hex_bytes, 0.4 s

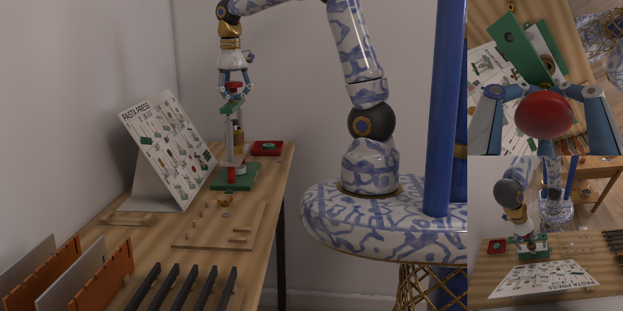R -14 227 1335, -1 100 0, 32 1 -95, 6, tips 0 -14 132, 10 6 132, -7 3 132. Base. Camera 1273, -1 29 96, 100 5 0

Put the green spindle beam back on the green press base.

7FD7FE879800800800FFF8008008007F47FD7F4800800800800800800
